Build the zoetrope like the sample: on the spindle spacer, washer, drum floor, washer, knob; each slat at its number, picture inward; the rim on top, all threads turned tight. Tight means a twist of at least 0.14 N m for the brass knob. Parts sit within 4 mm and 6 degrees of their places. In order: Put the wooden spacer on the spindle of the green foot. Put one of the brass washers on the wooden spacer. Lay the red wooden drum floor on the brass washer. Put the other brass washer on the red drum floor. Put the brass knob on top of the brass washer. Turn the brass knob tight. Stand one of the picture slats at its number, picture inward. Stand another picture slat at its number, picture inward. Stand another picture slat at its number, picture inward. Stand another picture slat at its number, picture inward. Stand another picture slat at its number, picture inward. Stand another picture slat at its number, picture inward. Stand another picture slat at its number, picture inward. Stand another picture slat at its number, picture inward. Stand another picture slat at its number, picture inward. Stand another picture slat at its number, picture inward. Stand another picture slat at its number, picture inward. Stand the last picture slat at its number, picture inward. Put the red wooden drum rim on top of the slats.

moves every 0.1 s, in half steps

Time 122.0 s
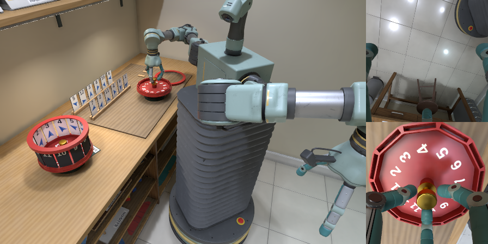C538 R463658561500600500580500440035t500475647i522513646m478513647e513608611 L584605325500600500457500590142t500582647i571459647m429459647e524564355

R502498500500444500500
hold
hold
hold
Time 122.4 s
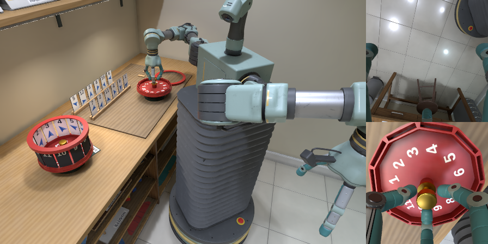C538 R463658561500600500589500454035t500475647i522513646m478513647e513606611 L584605325500600500457500590142t500582647i571459647m429459647e524564355

hold
R502496500500504500500t500505500i497498500m504498500
R502496500500510500500t500506500i496498500m505497500e496510500
R500496500500520500500t500506500i496498500
R502498500500532500500t500501499i496498500m505497500
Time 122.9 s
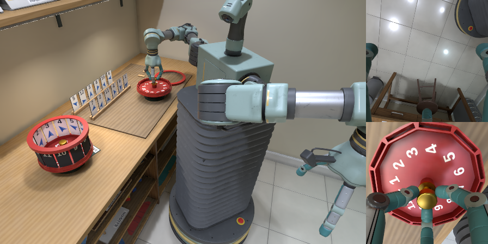C538 R463658561500600500587500450027t500479648i519511647m481511647e512607611 L584605325500600500457500590142t500582647i571459647m429459647e524565355

R502498500498560500500t500502499i499500500m501499500
R502498500498588502500t500508497i493497497m507496497
R502498502500610502500t500513495i487493494m512492493e496524496
R502496500500616500500t500515493i483491491m516489490
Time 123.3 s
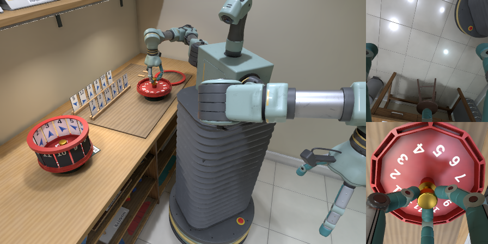C538 R463658561500600500567500426025t500480647i519510647m483511647e513609611 L584605325500600500457500590142t500582647i571459647m429459647e524564355

R504496500500608500500
R504496500500594500500t500514494
R504496500500584500500
R504496500500578500500e494520497
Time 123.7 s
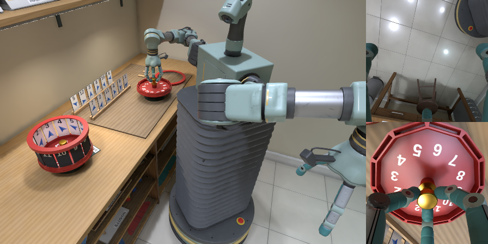C538 R463658561500600500516500401024t500481647i518510646m484511646e512612610 L584605326500600500457500590142t500582647i571459647m429459647e524564355

R504496500498576500500
R502496500498576500500
R502496500498574500500
R502496500500574500500
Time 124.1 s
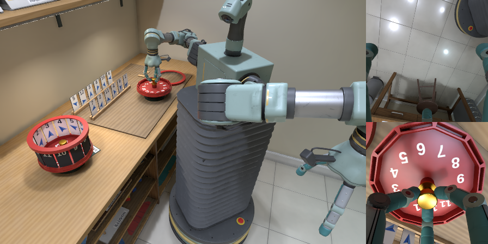C538 R463658561500600499470499405024t500480647i518510646m484511646e512615610 L584605326500600500457500590142t500582647i571459647m429459647e524564355

R504496498500574500500
R504496498500576500500m514488491e491518495
R504496498500576500500
R504496498500574500500
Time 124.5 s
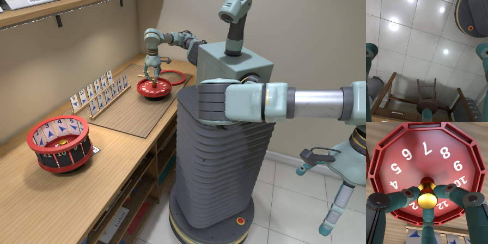C538 R463658561500600500439500421024t500480647i519508646m485511646e511618610 L584604326500600500457500590142t500582647i571459647m429459647e524564355

R504496498500560500500i482495492m512486492
R502496498500546500500
R502496500498534500500i481499492m510482492
R502498500500498500500
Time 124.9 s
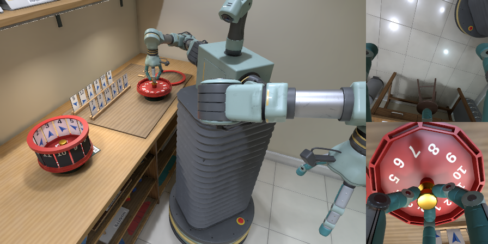C538 R463658561500600500416500445024t500480647i519506646m486513646e511619609 L584605326500600500457500590142t500582647i571459647m429459647e524564355

hold
Ri480500492m510481491
hold
hold
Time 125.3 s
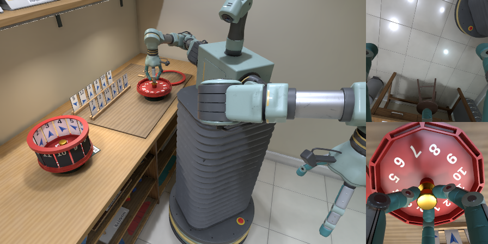C538 R463658561500600500419500441023t500480647i518507646m484512646e511618609 L584605325500600500457500590142t500582647i571459647m429459647e524564355

R502496500t500512495i484496493m512485492
R502494500t500506498i492499497m505493497
R502484500t500499500i500501500m499500500
R500472500500500500500t500498500i501501500m498501500
R494454503500490500500t500497500i502502500m498501500
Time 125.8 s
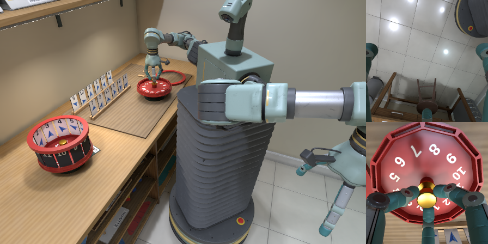C538 R463657561500600500419500441027t500478647i519508646m483513647e510618609 L584605325500600500457500590142t500582647i571459647m429459647e524564355

R485444507500476500500t500497500i503502500m497502500
R469448513500452500500t500495500i504504500m495502500
R452462519500432500500i503504500m495501500
R436476524500410500500
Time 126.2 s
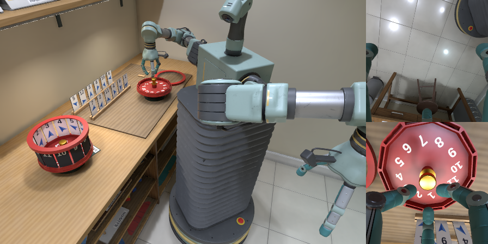C538 R459649563500600500433500426036t500473647i523511646m478515647e507612609 L584605325500600500457500590142t500582647i571459647m429459647e524564355

R426488527500394500500i501502500m498499500
R420494530500384500500
R416496530500380502500
R417498532500378502500
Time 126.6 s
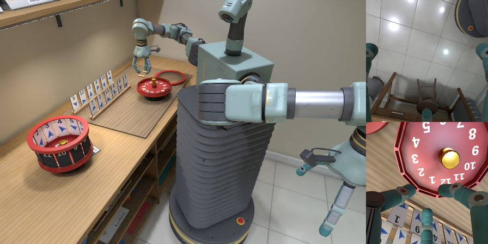C538 R447648567500600500486500401039t500473647i524513646m476514647e501606608 L584605325500600500457500590142t500582647i571459647m429459647e524564355

R417498532500378502500
R417498532500378502500
R417498532500378502500
R418500530500380502500
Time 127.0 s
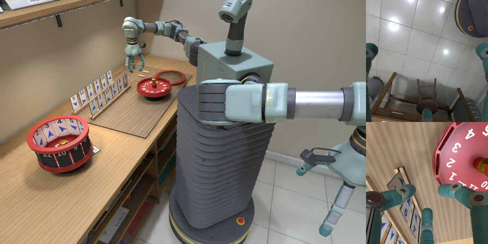C538 R433648572500600499549499413039t500473647i524513646m476514647e494602606 L584605325500600500457500590142t500582647i571459647m429459647e524564355

R422504527502386502500
R434514524502402502500
R448530521502420502500
R465552513500444502500
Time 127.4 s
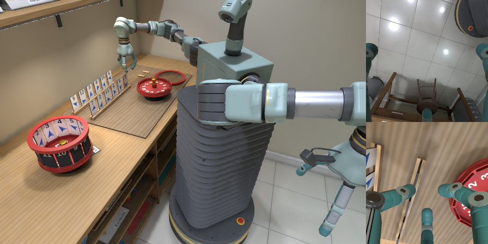C538 R422650576500600500588500452039t500473647i524513646m476514647e486601603 L584605325500600500457500590142t500582647i571459647m429459647e524564355

R481568508500466500500
R492568503
R498554502
R502532500
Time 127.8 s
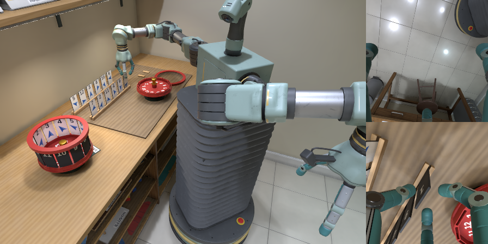C538 R419661577501600500594499466039t500473647i524513646m476514647e485602602 L584605326500600500457500590142t500582647i571459647m429459647e524564355

hold
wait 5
R502498502
hold
hold
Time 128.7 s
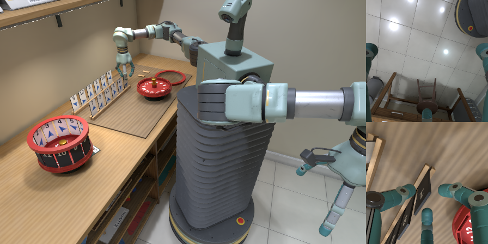C538 R419663578500600500594500466039t500473647i524513646m476514647e485602602 L584605325500600500457500590142t500582647i571459647m429459647e524564355

hold
R498496498500498502500t500506499i497499500m504498500
R496498496i496498501m505497500
Rt500506500
Rt500505500i496498500m505497500
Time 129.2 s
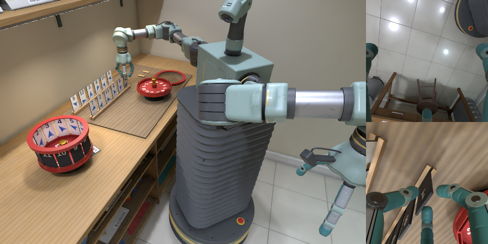C538 R418663577500600500594500467030t500479646i521512647m480512647e485602602 L584605325500600500457500590142t500582647i571459647m429459647e524564355

Rt500505500i494497499m505497500
Rt500505500m505497500
Rt500505500i495497500m505497500
Rt500505500i496498500m505497500
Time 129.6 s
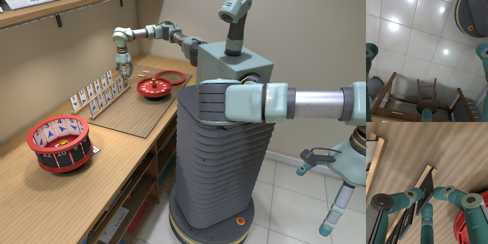C538 R418663577500600500594500467017t500485647i515509646m486508647e485602602 L584605325500600500457500590142t500582647i571459647m429459647e524564355

Rt500505500i496498500m505497500
Rt500505500i496497500m505497500
R502494500t500505500i496497500m505497499
R502492500t500499500i496497500m500499499
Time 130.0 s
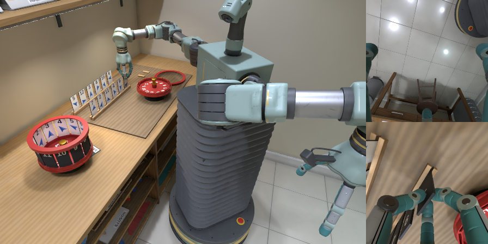C538 R418663577500600500594500467007t500489647i511507647m491506648e485602602 L584605325500600500457500590142t500582647i571459647m429459647e524564355

R502482500t500499499i495497499
R502470500i494496499
R502444500t500506498i497498498m504497498
R504418498t500512495i491494494m512493494
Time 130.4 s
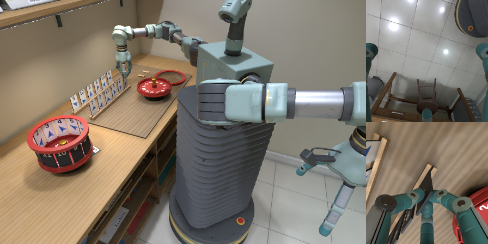C538 R418659577500600500594500467005t500488647i507505647m491506646e485602602 L584605326500600500457500590142t500582647i571459647m429459647e524564355

R509402493502498500500t500517491i485490488m518489488
R517400484504494498500t500518490i483488487m517488488
R537420464507486491500
R555446445511478487500i484488488
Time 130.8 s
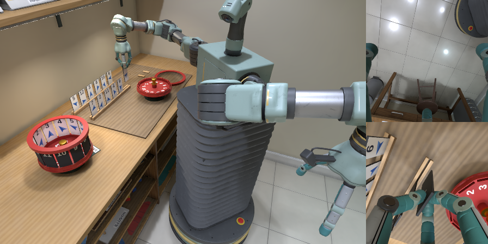C538 R420645575501600502595500470000t500490646i506505645m494505645e483601602 L584605326500600500457500590142t500582647i571459647m429459647e524564355

R570470431513472485500t500516491
R574486427512470483500
R564494438511476485500
R548496455507482489500i485487488m515487489
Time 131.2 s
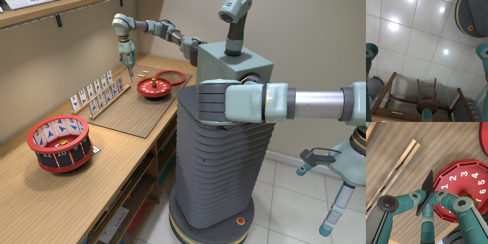C538 R431642565508599509598493484000t500490646i506505645m494505645e481601600 L584605325500600500457500590142t500582647i571459647m429459647e524564355

R530498475503490494500
hold
hold
hold
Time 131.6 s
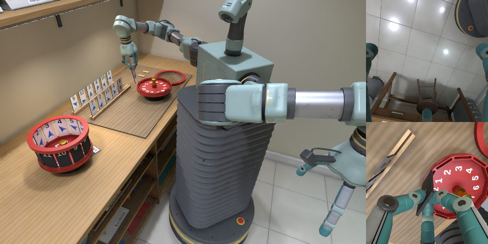C538 R434642562510599511599491488000t500490647i506504646m495504645e480601600 L584605325500600500457500590142t500582647i571459647m429459647e524564355

hold
R508500499503500506500i486487488m514486488
R516502499503500514500
R522504498503500514500
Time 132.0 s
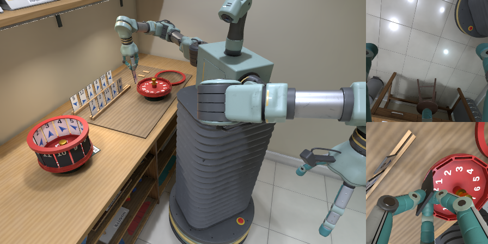C538 R435642562507599512599495488000t500490647i506504645m495504645e481601600 L584605325500600500457500590142t500582647i571459647m429459647e524564355

R524504498
R522506498
R518506498
R514508499t500517490i487486488m513486488
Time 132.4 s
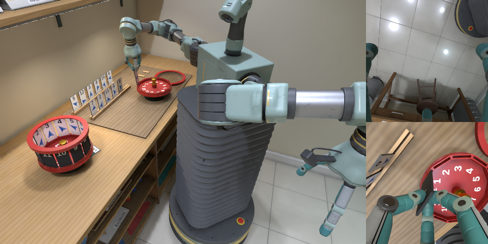C538 R438643561504599513599497488000t500490647i506504645m495504645e484600602 L584605325500600500457500590142t500582647i571459647m429459647e524564355

R510506499
R508504497498496502500
R508502495498492502500
R508502495494488505500
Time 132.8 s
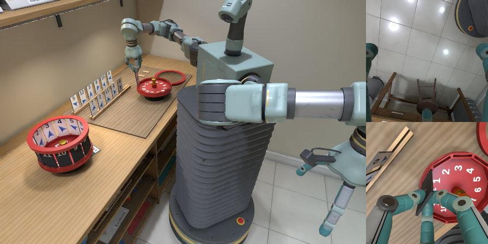C538 R439645561503599512600498490000t500489647i506504645m495504645e485600603 L584605325500600500457500590142t500582647i571459647m429459647e524564355

R508504497490484505500i487487489m512486489
R508506497485480507500
R511508493483474510500
R513510485485464507500e530506515
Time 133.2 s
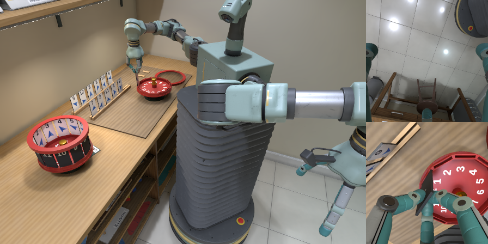C538 R440646560498600505600502502000t500489647i506504645m495504645e490600605 L584605325500600500457500590142t500582647i571459647m429459647e524564355

R514512473487456507500t500518490i488486490e517506506
R513510465490450505500e502508502
R513508463494448503500
R515504464498452500500
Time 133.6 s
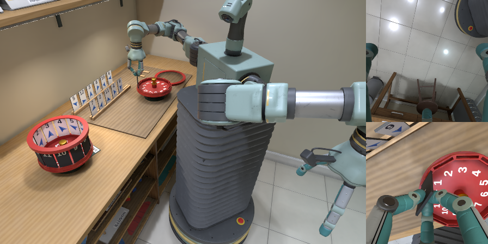C538 R441648555496600499596504528000t500489647i506504645m495504645e492601606 L584605325500600500457500590142t500582647i571459647m429459647e524564355

R515500468500456500500
R514498475500464500500m511485490
R512498481500470500500
R509498487
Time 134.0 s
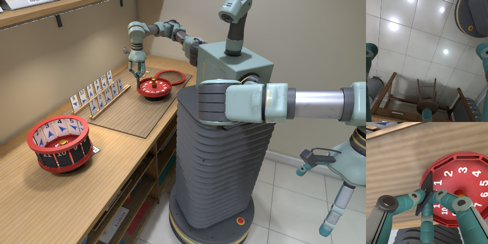C538 R443648551496600499589504546000t500489647i506503646m494504645e490601605 L584605325500600500457500590142t500582647i571459647m429459647e524564355

hold
hold
Rt501519489i489486490m511485490
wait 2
Rt500510495i494493495m506493495
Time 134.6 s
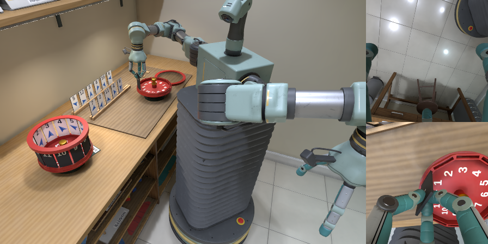C538 R444648550496600498587504548000t500489647i506503646m494504645e490601605 L584605325500600500457500590142t500582647i571459647m429459647e524564355

R502500500t500500501i499500500m501500500
R502498500t500499500i501501500m499501500
R502494500t500498500i502501500m498501500
R502482500t500497499i503501500m497501500
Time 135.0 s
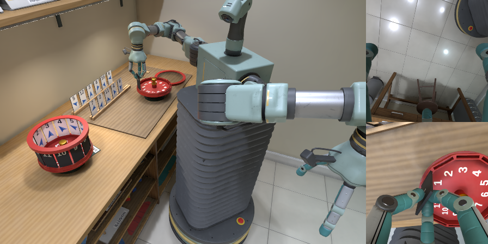C538 R444648550496600498587504548004t500487648i507505646m493505646e490601605 L584605325500600500457500590142t500582647i571459647m429459647e524564355

R502468500t500493499i508504500m492504500
R500442500t500485499i515508500m485508500
R496422496500502500500t500488500m486507501
R478420482500510500500
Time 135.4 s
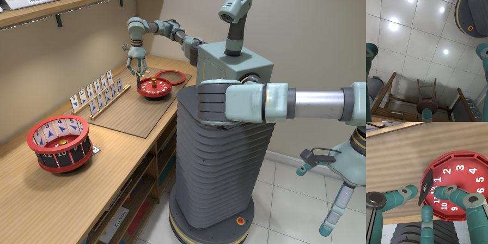C538 R443641550496600499587504548032t500474647i520511646m481511646e488600604 L584605325500600500457500590142t500582647i571459647m429459647e524564355

R457432466500520500500t500499500
R424454443500532498500m498501500
R398476423498544496500
R377492407498554496500e370502400
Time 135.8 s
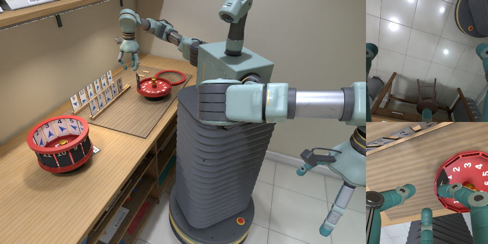C538 R435633544496600499592504538038t500472647i523513646m476513646e474600596 L584605325500600500457500590142t500582647i571459647m429459647e524564355

R366504398500560496500e373492387
R366524398502564498500e387496388
R372548403502568498500e401506389
R390584416502568500500e420528401
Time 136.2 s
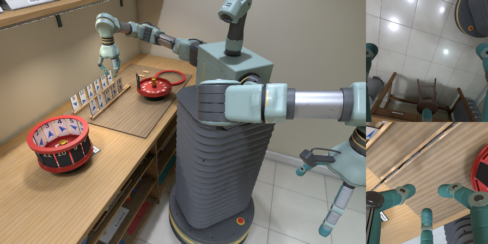C538 R412636527499600499600501502039t500472647i523513646m476513646e455600579 L583605325500600500457500590142t500582647i571459647m429459647e524564355

R409612430500564500500e440554415
R433626450500552500500
R455622468500538500500
R476598484500524500500
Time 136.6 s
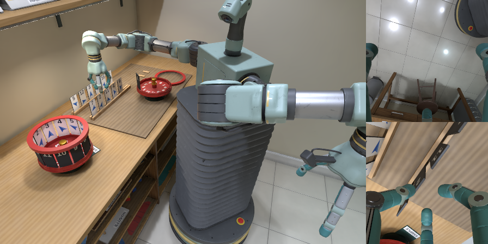C538 R399654518500600500596500472039t500472647i523513646m476513646e447608568 L584605325500600500457500590142t500582647i571459647m429459647e524564355

R491568493
R498538498
hold
hold
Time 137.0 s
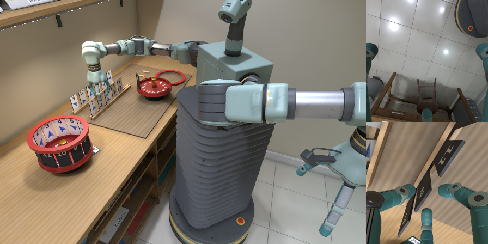C538 R398662517500600500594500467039t500472647i523513646m476514646e447613567 L584605325500600500457500590142t500582647i571459647m429459647e524564355

hold
hold
hold
R500500502t500506499i497498500m504498500
R496500502500500502500t500506499
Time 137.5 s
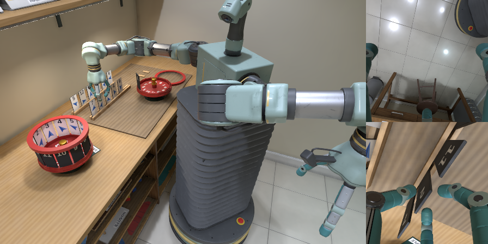C538 R397663517500600500594500467034t500476646i522513646m478513646e447613567 L584605325500600500457500590142t500582647i571459647m429459647e524564355

Rt500505500i497498500m504498500
Rt500504500i497498500m504498500
Rt500504500i497498500m504498500
Rt500504500i497498500m504498500
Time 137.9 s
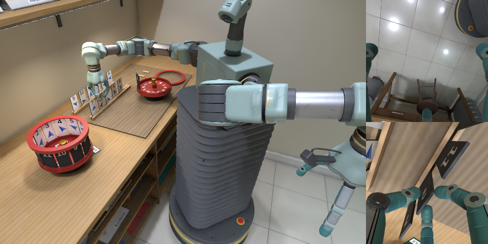C538 R397663517499600500594501467024t500481646i518510646m482510646e447613566 L584605325500600500457500590142t500582647i571459647m429459647e524564355

Rt500504500i496498500m504498500
Rt500504500m504498500
Rt500504500i496498500m504498500
Rt500504500i496498500m504497500
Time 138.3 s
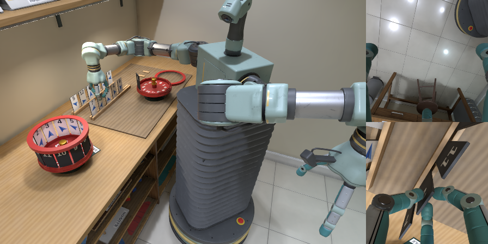C538 R397663517499600500594501467015t500486646i514508646m487508647e447613566 L584605325500600500457500590142t500582647i571459647m429459647e524564355

Rt500504500i496498500m504497500
R502494500t500504500i496498500m504497500
R502484502t500502500i496498500m505497500
R502468502t500499500i496497500m500500499
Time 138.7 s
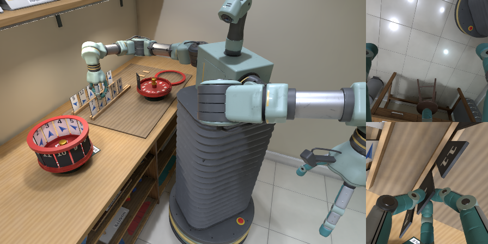C538 R397662517499600500594501467007t500488647i510507647m491506647e447613566 L584605325500600500457500590142t500582647i571459647m429459647e524564355

R502438502i496497500m499500499
R502410500i495497500
R504380500t500504498i497498498m503498498
R506366503t500511495i491494493m511493494
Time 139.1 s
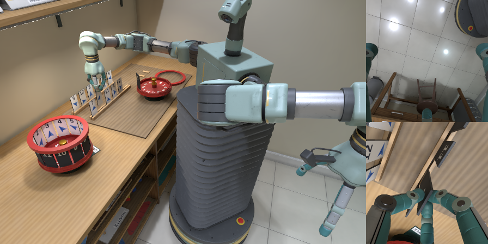C538 R397648517499600500594501467004t500488647i506505646m491506646e446607566 L584605325500600500457500590142t500582647i571459647m429459647e524564355

R516374517502498498500t500516492i485490488m518490489
R531398533502494498500t500517491i484489488m517489489e516426521
R554434561504488496500m517489488e535442549
R578466587505482493500t500515491
